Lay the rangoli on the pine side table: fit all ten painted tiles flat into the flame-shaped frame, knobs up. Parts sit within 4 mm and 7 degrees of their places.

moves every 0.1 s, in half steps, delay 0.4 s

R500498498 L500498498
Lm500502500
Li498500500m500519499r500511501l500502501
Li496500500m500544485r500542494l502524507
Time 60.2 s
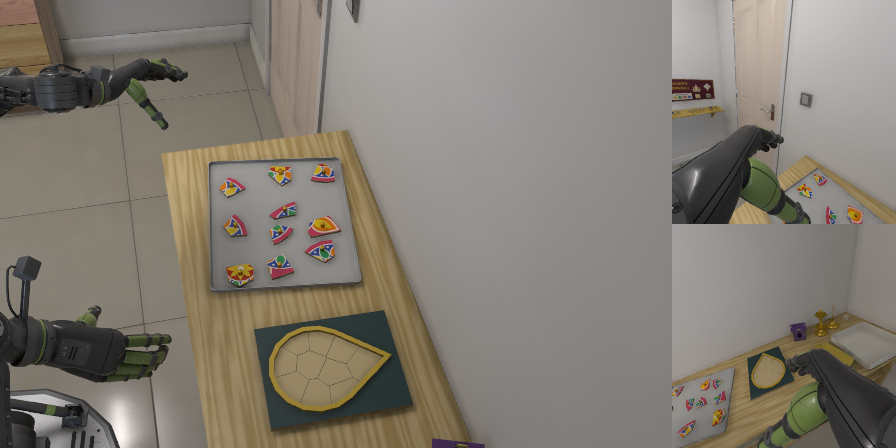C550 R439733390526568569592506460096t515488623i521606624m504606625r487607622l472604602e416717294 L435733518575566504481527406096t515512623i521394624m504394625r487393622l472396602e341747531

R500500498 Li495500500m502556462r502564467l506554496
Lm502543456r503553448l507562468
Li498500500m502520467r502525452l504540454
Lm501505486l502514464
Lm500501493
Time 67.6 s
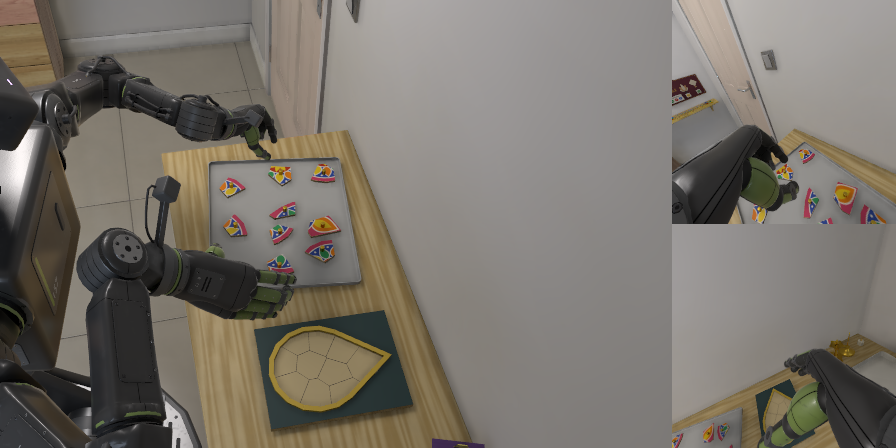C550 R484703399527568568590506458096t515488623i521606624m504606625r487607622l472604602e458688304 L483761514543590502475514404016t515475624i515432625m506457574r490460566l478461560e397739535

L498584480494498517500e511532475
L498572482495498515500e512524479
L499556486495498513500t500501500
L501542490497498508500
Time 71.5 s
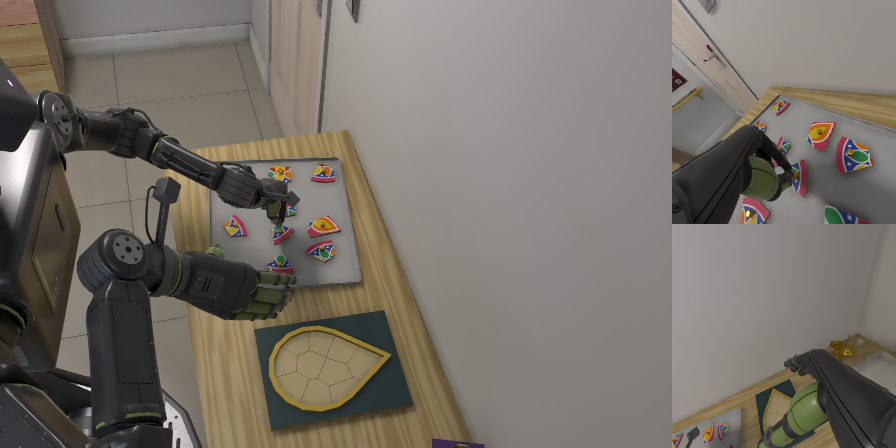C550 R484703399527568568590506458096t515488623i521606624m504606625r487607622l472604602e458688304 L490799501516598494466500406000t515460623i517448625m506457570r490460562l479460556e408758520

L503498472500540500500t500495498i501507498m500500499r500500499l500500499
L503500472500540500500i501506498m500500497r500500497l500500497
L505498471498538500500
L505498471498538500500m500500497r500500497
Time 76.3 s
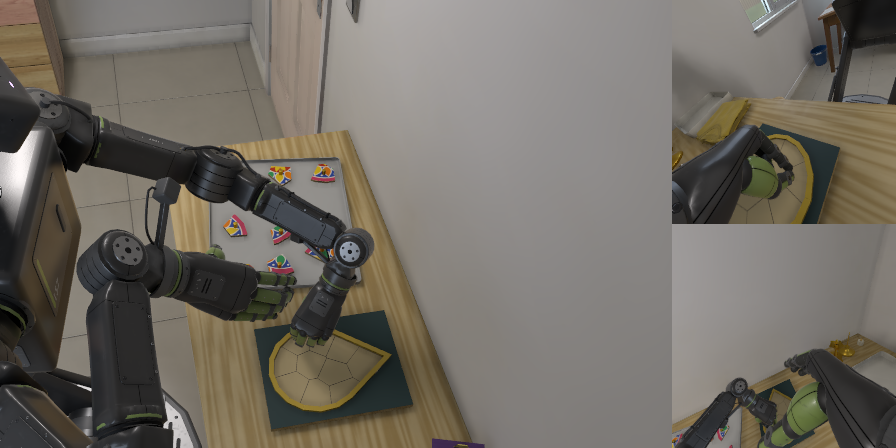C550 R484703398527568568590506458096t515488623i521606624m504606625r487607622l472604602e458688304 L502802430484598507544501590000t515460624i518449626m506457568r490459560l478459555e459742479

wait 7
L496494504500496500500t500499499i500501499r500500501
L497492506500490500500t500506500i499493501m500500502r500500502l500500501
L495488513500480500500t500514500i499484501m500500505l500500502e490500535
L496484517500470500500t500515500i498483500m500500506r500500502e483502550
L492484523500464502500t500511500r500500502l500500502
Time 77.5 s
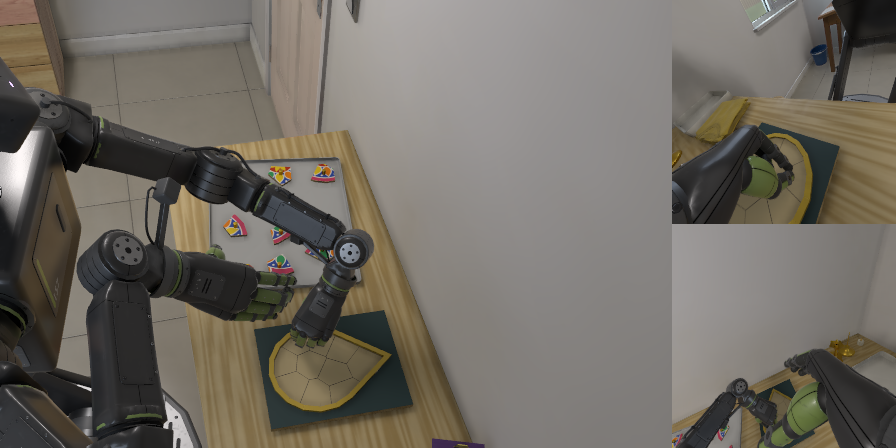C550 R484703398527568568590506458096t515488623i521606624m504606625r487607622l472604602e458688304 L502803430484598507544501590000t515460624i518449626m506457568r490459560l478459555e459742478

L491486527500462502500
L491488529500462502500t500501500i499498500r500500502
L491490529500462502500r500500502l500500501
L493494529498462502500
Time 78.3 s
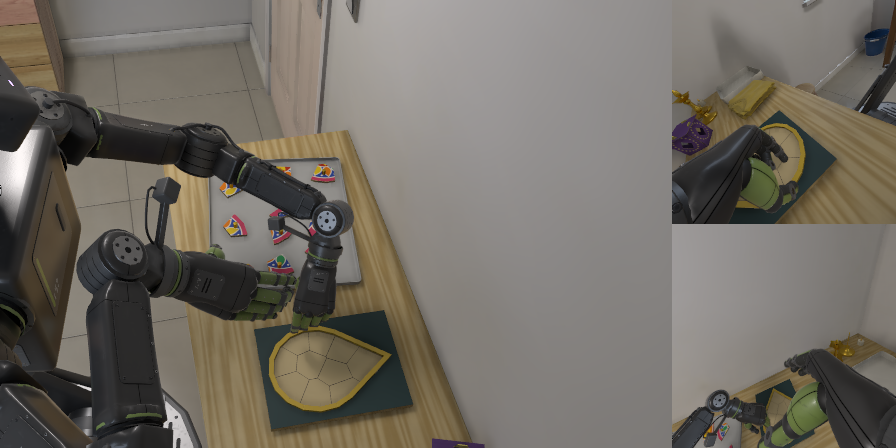C550 R484703398527568568590506458096t515488623i521606624m504606625r487607622l472604602e458688304 L500798438480598501503500600017t515475624i515430626m506457575r490459565l478460558e449745498

L491498529498462502500
L491498529500462502500e462494540
L489498529500462500500t500499501
L489498529498462500500
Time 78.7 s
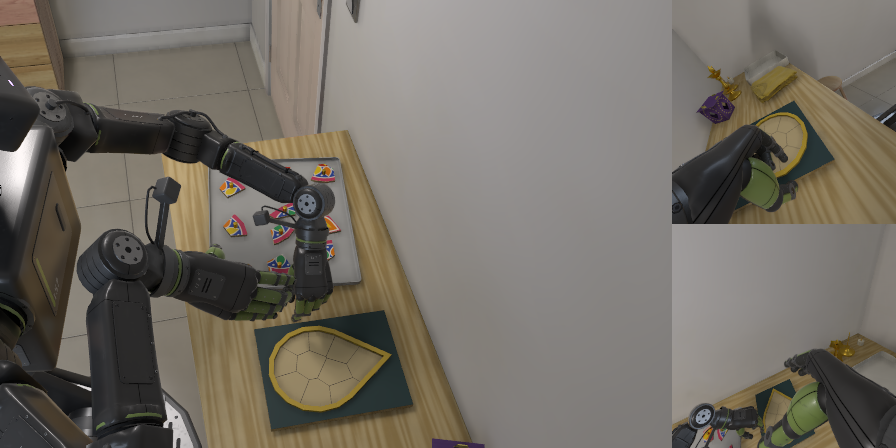C550 R484703399527568568590506458096t515488623i521606624m504606625r487607622l472604602e458688304 L499798445480598494474500596016t515475624i515430626m506457575r490460566l479461560e440747509

L489498529498462502500
L491498527498462502500
L491500527500462500500
L491500529500462500500
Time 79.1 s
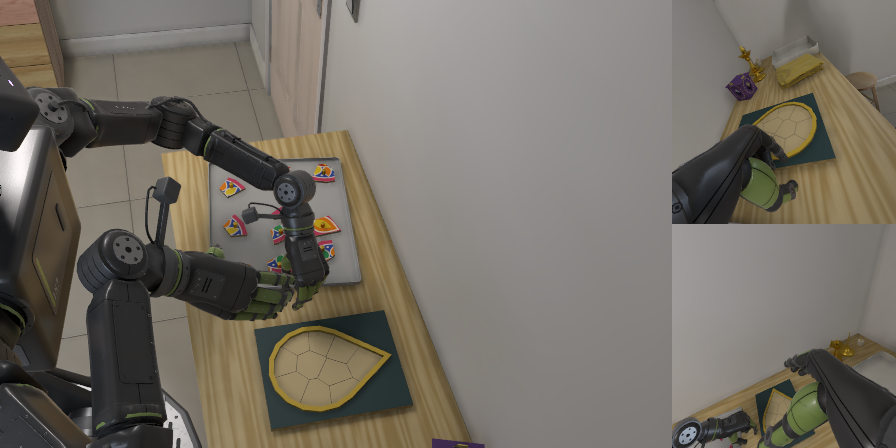C550 R484703399527568568590506458096t515488623i521606624m504606625r487607622l472604602e458688304 L497798451481597488447500585016t515474624i515430626m506457575r490460566l479461560e432746517

L489498529498462500500
L489496527498462500500
L489498527498462500500
L491498527498462500500
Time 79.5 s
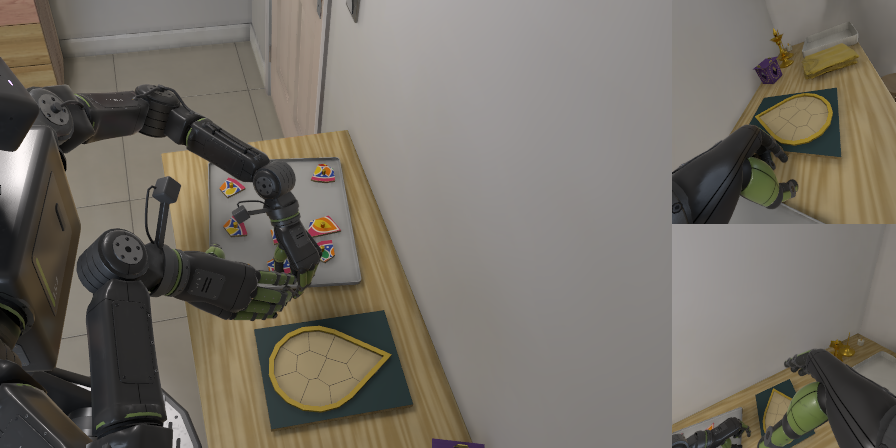C550 R484703399527568568590506458096t515488623i521606624m504606625r487607622l472604602e458688304 L495798457485597482425501566015t515474625i515430626m506457575r490460566l479461560e423745524

L491498529498460502500
L489498527498460502500
L489498527498462500500
L489498527498462500500
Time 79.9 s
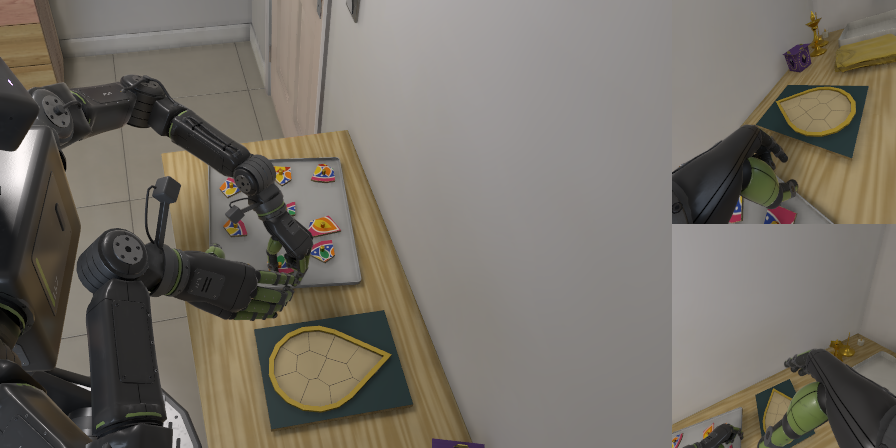C550 R484703399527568568590506458096t515488623i521606624m504606625r487607622l472604602e458688304 L494798463490597477409501542015t515474625i515430626m506457575r490460566l479461560e415744528

L489498527500462500500
L489498525500462500500
L489498525498462500500
L489500525498462500500
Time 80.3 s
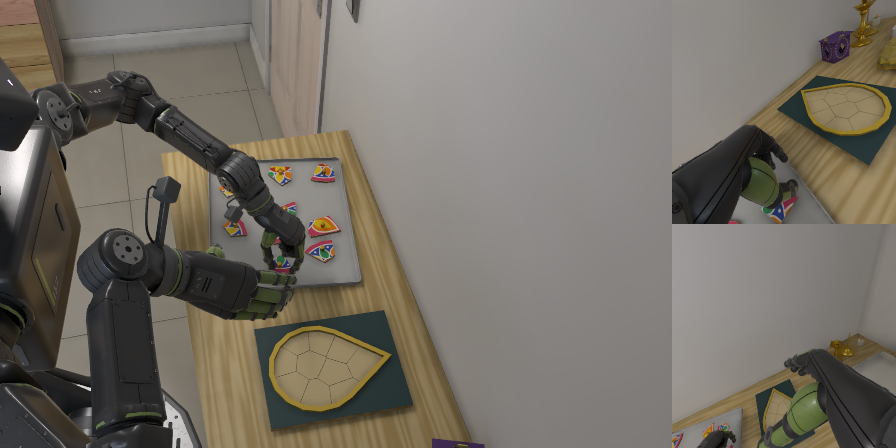C550 R484703399527568568590506458096t515488623i521606624m504606625r487607622l472604602e458688304 L492798469497596473401501514015t515474625i515430626m506457575r490460566l479461560e408744531

L489498525498462498500
L489498525498460498500e485510495
L489498525498460500500
L489498525500462500500
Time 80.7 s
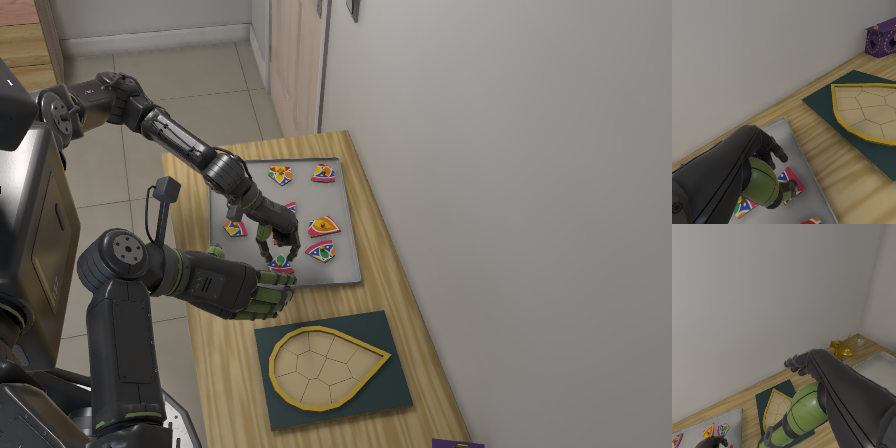C550 R484703399527568568590506458096t515488623i521606624m504606625r487607622l472604602e458688304 L490798475504596473401500485015t515474625i515430626m506457575r490460566l479461560e402745531

L489498525500462498500
L489500525498462498500
L491498525498462500500
L491498525500462500500
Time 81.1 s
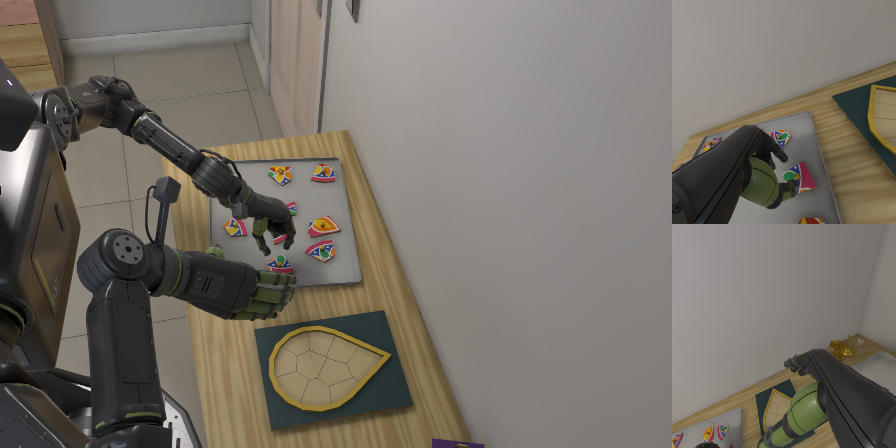C550 R484703399527568568590506458096t515488623i521606624m504606625r487607622l472604602e458688304 L488798481513596473410500457015t515474625i515430626m506457575r490460566l479461560e398748530

L490498523500462498500
L488500523500462498500
L489498525500462498500
L489498525500462500500e506516483
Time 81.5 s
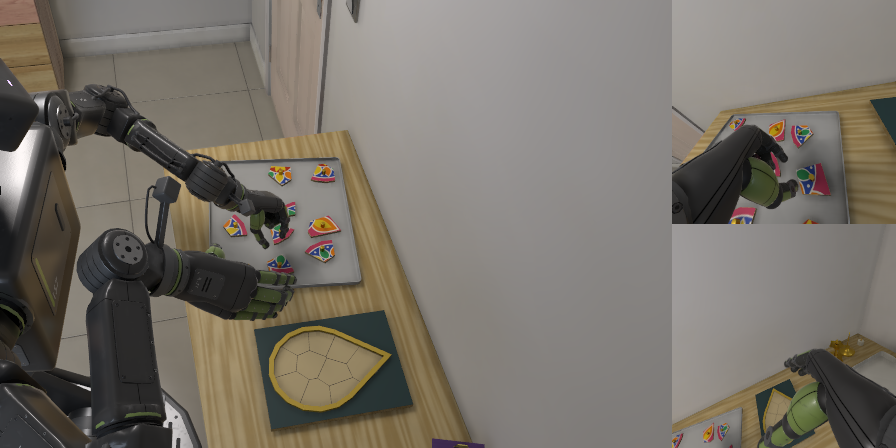C550 R484703399527568568590506458096t515488623i521606624m504606625r487607622l472604602e458688304 L487798487521595477426500433015t515474625i515430626m506457575r490460566l479461560e396752527

L491500525500462500500e508516483
L492500523500462498500e508520479
L490502523500462498500e508522479
L490504521500464498500
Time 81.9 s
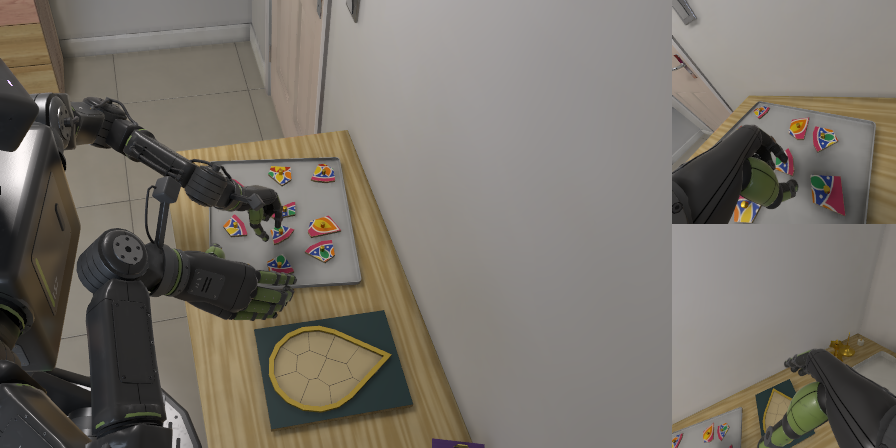C550 R484703399527568568590506458096t515488623i521606624m504606625r487607622l472604602e458688304 L485798493528595484448500414015t515474625i515430626m506457575r490460566l479461560e395757523

L492508519500468498500
L495510513500474498500
L495510511500480500500
L497506506500486500500
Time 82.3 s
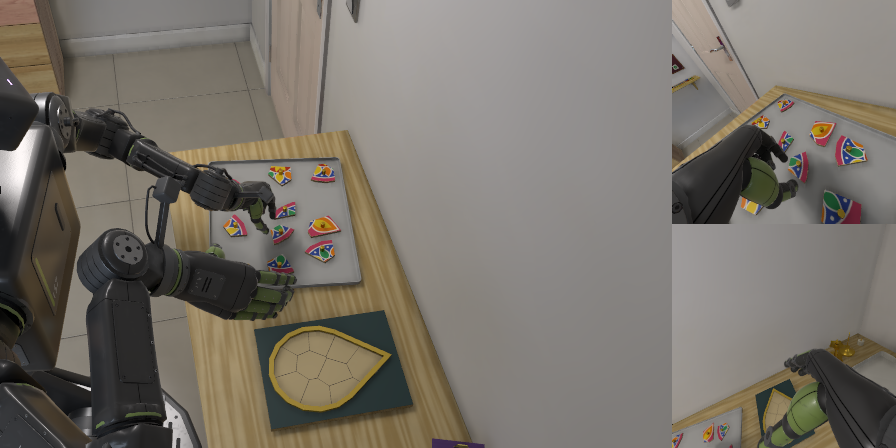C550 R484703399527568568590506458096t515488623i521606624m504606625r487607622l472604602e458688304 L483799499532594492475500403015t515474625i515430626m506457575r490460566l479461560e397761519

L498502504
L498500500500498500500
hold
hold
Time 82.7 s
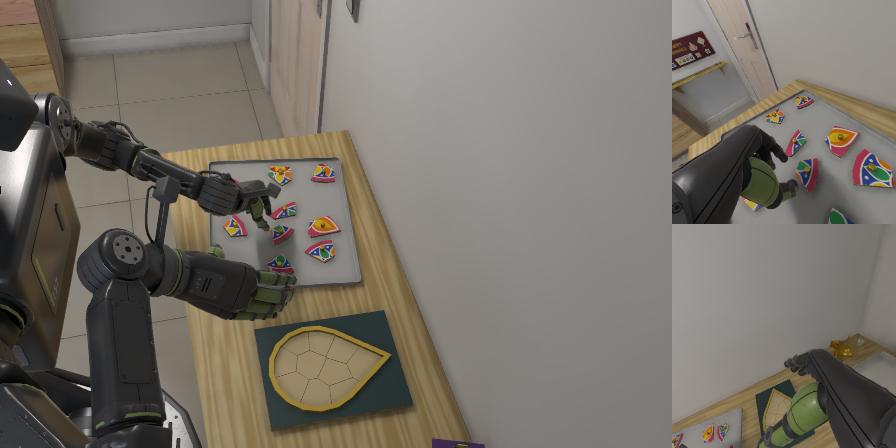C550 R484703399527568568590506458096t515488623i521606624m504606625r487607622l472604602e458688304 L482801502534594498495500400015t515474625i515430626m506457575r490460566l479461560e398764515

hold
hold
hold
L500498498
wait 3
L510508497t500497499i500501499
L524518496t501493499i501505499m500500497r500499498l500500498
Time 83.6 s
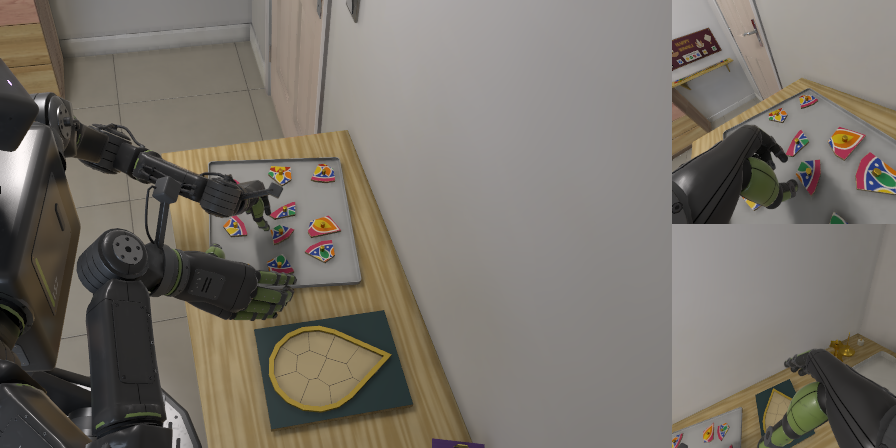C550 R484703399527568568590506458096t515488623i521606624m504606625r487607622l472604602e458688304 L482802503534594499498500400015t515474625i515430626m506457575r490460566l479461560e399765514

L530524495t500498500i500501500m500500499r499500500l500501500
L530528497t500496499i500503500m500500498r500500499l500500499
L520524498t499498501i499501501m500500502r500500501l500500501
L512516499t500497500
Lt500498500i500502500r500500501
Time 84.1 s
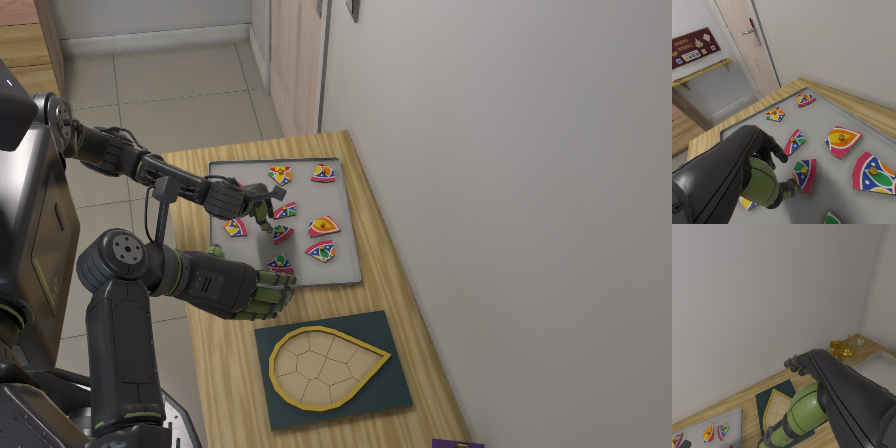C550 R484703399527568568590506458096t515488623i521606624m504606625r487607622l472604602e458688304 L485804502534594499498499400012t515471624i516432625m506456574r490460565l479461559e400766512

Lt500495500i500505500
L498498500t500496500
Li500504500
Lt500496500i501505500
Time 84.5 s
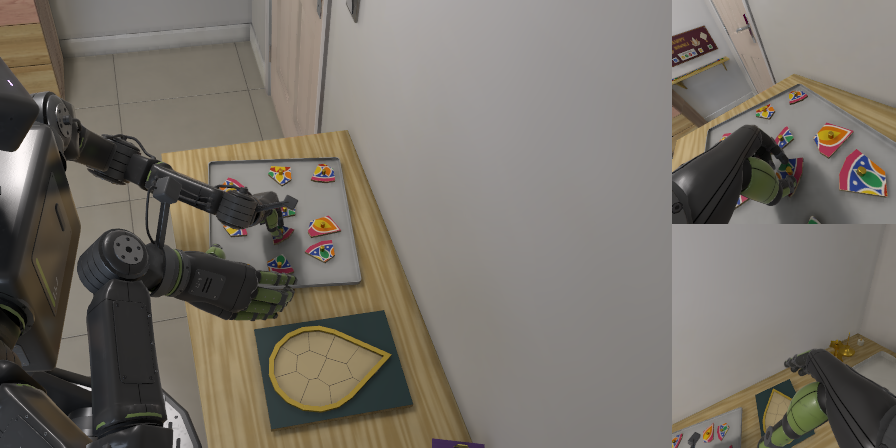C550 R484703399527568568590506458096t515488623i521606624m504606625r487607622l472604602e458688304 L490810502534594499498500400007t515468625i515434626m506457574r490460565l479461559e404768509

Lt500496500i501505500
Lt500496500i501505500
Lt500497498i500504498m500500499
L498496500t501495497i501506497m500500497r500500497l500500497
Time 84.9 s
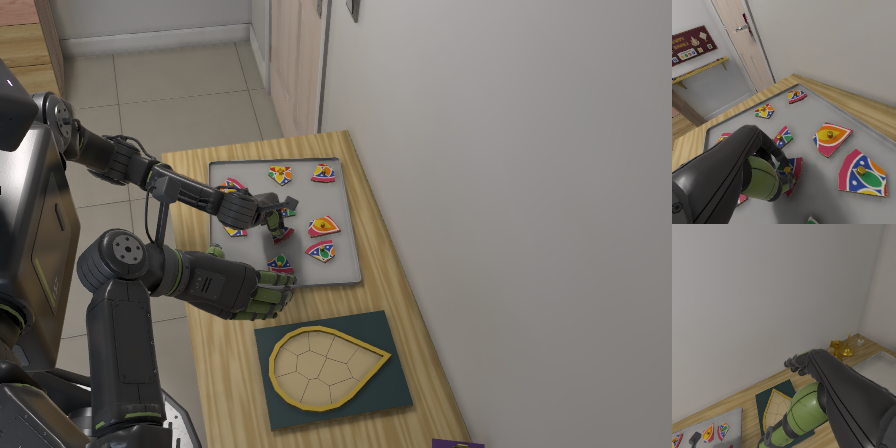C550 R484703399527568568590506458096t515488623i521606624m504606625r487607622l472604602e458688304 L490810502534594499498500400001t515463624i515439626m506457575r490460566l479461560e404768509

L498494500l501500497
L498492500t500492498i501508498m500500497r500500497
L498490500t500492499m500500497r500500497l501499498
L500486500
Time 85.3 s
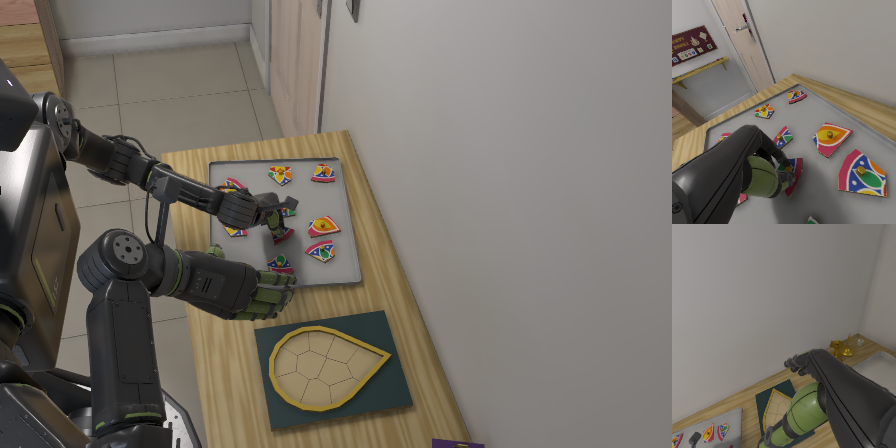C550 R484703399527568568590506458096t515488623i521606624m504606625r487607622l472604602e458688304 L490810502534594499498500400000t515462625i516441627m506456575r490460566l479461560e404768509

L500484500i501509498m500500497r500499498l500500498e507494507
L498484498m500500497r500499498l500500498
L498488498
hold
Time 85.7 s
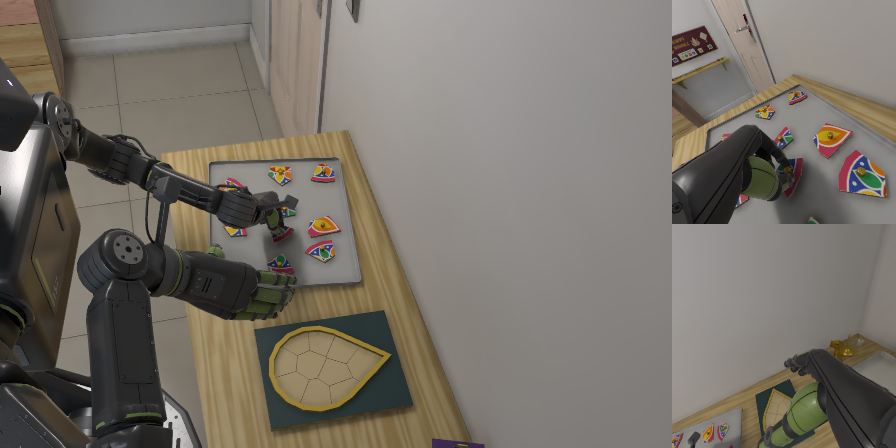C550 R484703399527568568590506458096t515488623i521606624m504606625r487607622l472604602e458688304 L490809502534594499498500400000t515462624i516441626m506456571r490460562l479461556e404768509

hold
hold
L498492500
L498484500
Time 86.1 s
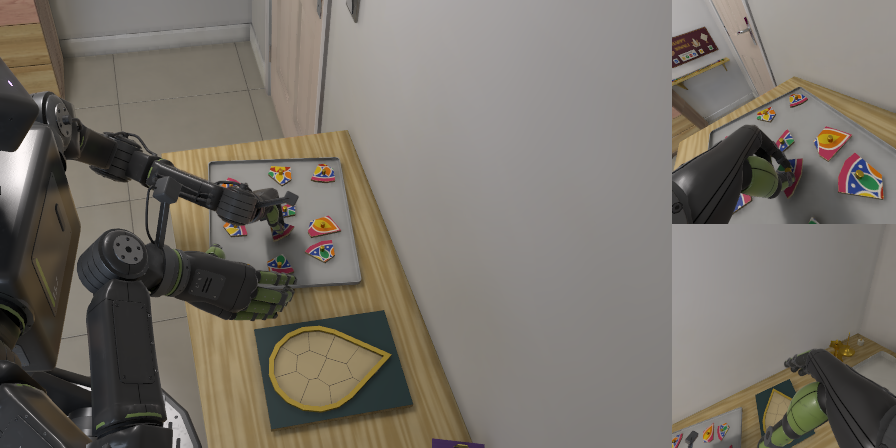C550 R484703399527568568590506458096t515488623i521606624m504606625r487607622l472604602e458688304 L490806502534594499498500400000t515462625i516442626m506456567r491459560l479460554e405767511

L500472498500504500500
L499464494500510500500
L499462490500520500500
L501464488500530500500
L502472482500534500500
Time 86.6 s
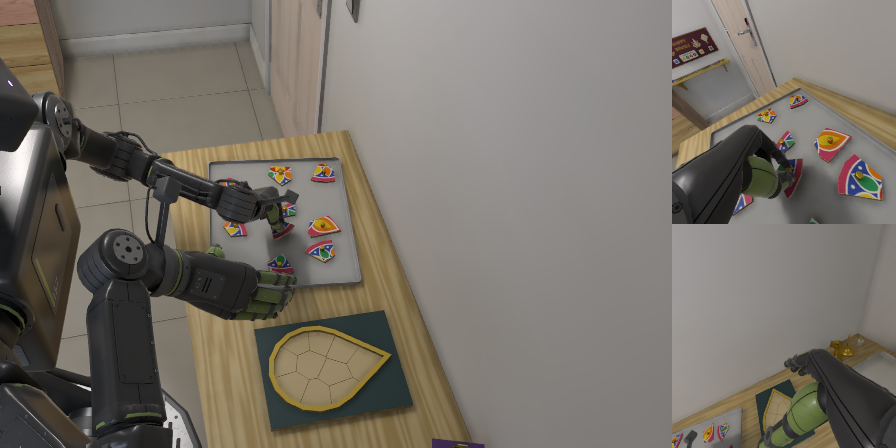C550 R484703399527568568590506458096t515488623i521606624m504606625r487607622l472604602e458688304 L490805502534594499498500400000t515462625i516442626m507456567r491459560l479460554e405767511

L503480476500536500500e489476529
L505488473500538500500
L505494473500540498500
L503498472500540498500t502492498i501508498m500500499r499499499l500499500
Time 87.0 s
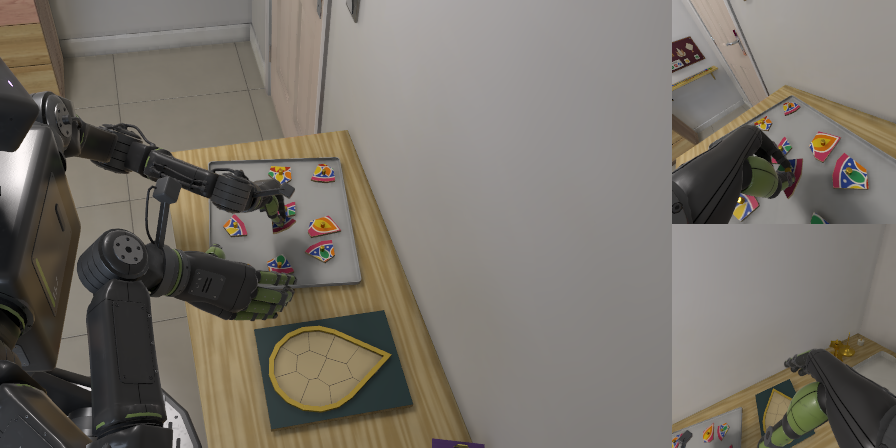C550 R484703399527568568590506458096t515488623i521606624m504606625r487607622l472604602e458688304 L490797500533594494484500401000t515462625i516442626m507456567r491459560l479460554e404764515

L503498472500538500500
L505498473500538500500
L505498473500538500500
L505498473500538500500
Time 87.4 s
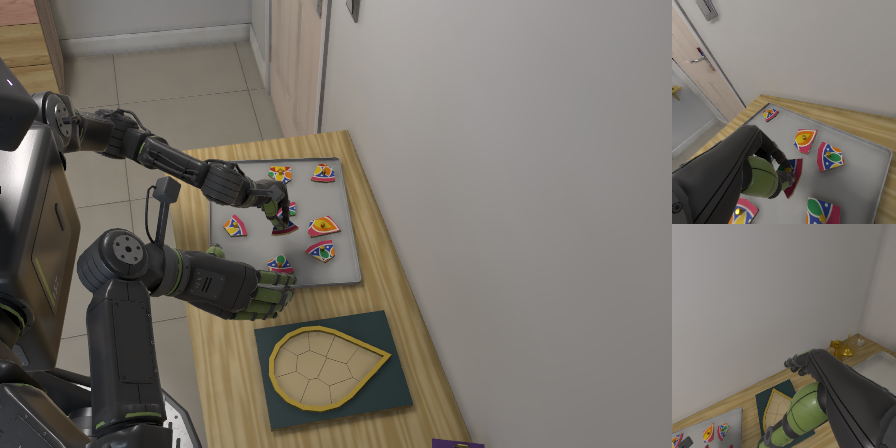C550 R484703399527568568590506458096t515488623i521606624m504606625r487607622l472604602e458688304 L492795494531594485457500410000t515462625i516442626m507456567r491459560l479460554e402759520

L505496471498538500500
L505496471498538500500e504476520
L505498471500538500500e508476517
L505498473500538498500
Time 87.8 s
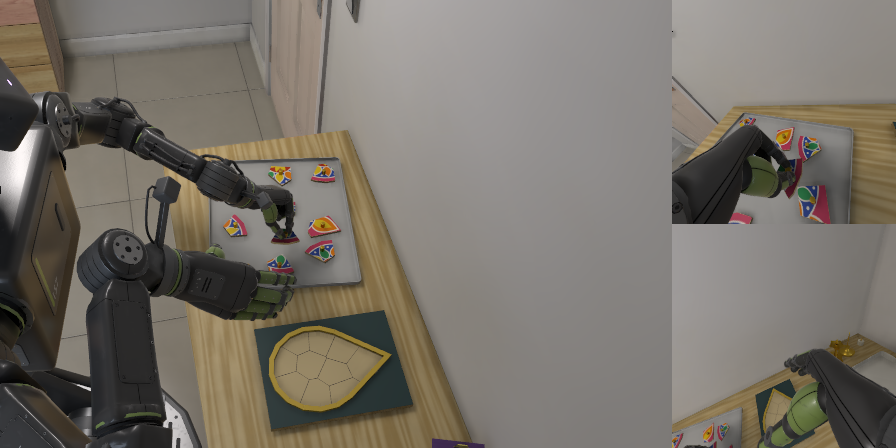C550 R484703399527568568590506458096t515488623i521606624m504606625r487607622l472604602e458688304 L493795488525594477433500426000t515462625i516442627m507456566r490458559l478459554e400755524

L507496473500538498500
L507496471500538500500
L505498471500538500500
L505498471500538500500
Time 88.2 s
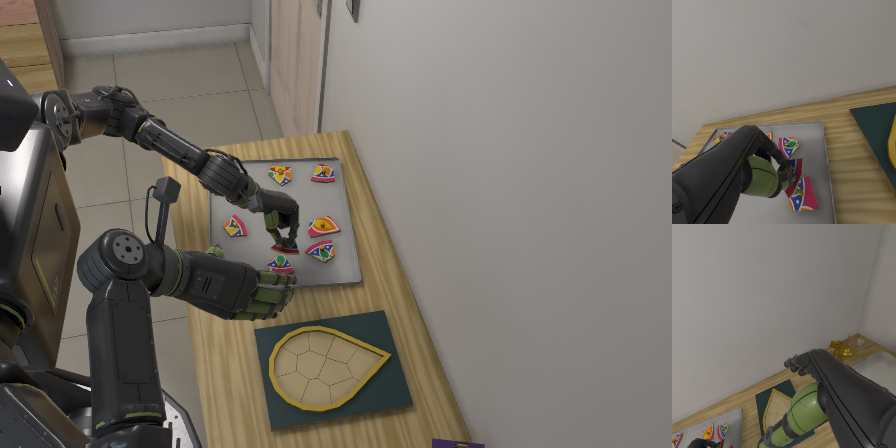C550 R484703399527568568590506458096t515488623i521606624m504606625r487607622l472604602e458688304 L494795482517594471414500448000t515462625i516442627m507456566r490458559l478459554e401751528

L505498471500538500500
L505496469500538500500
L505498469500538500500
L507498469500538500500
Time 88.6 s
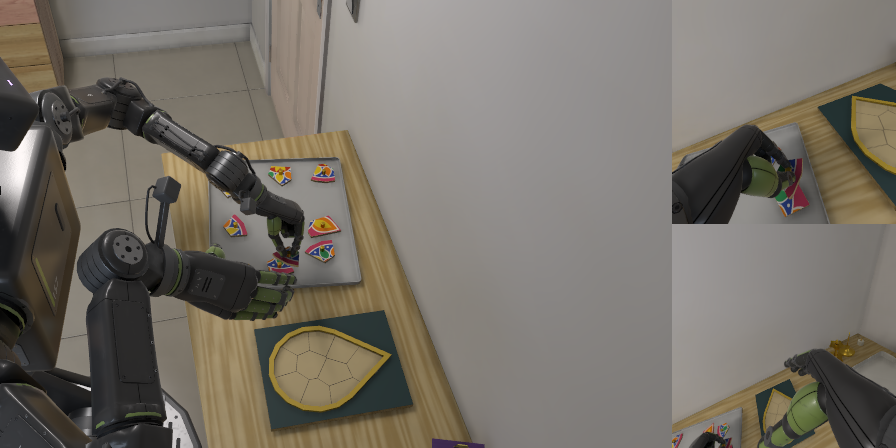C550 R484703399527568568590506458096t515488623i521606624m504606625r487607622l472604602e458688304 L495795475508594467403500475000t515462625i516442627m507456566r490458559l478459554e404747530

L507496469498538500500
L507496469498538500500
L505498471500538500500
L505498469500538500500
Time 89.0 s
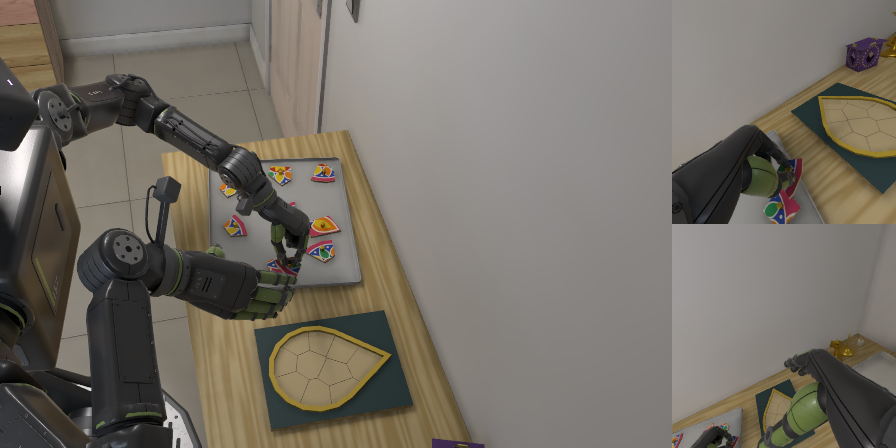C550 R484703399527568568590506458096t515488623i521606624m504606625r487607622l472604602e458688304 L496795469499594466400500504000t515462625i516442627m507456566r490458559l478459554e409745530

L505498469500538500500
L505498467500540500500
L505496469500538498500
L505498469500538498500
